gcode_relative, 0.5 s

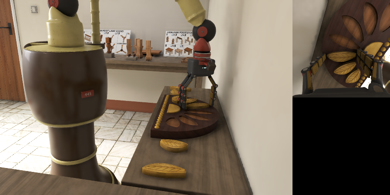R 586 273 802, 0 0 -100, -47 -88 0, 111. Camera 1071 -457 1103, -70 65 -31, 68 74 2

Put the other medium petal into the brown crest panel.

G91 G1 X-28.0 Y15.7 Z39.8 A0.3 B-0.2 C-2.0 S71.0
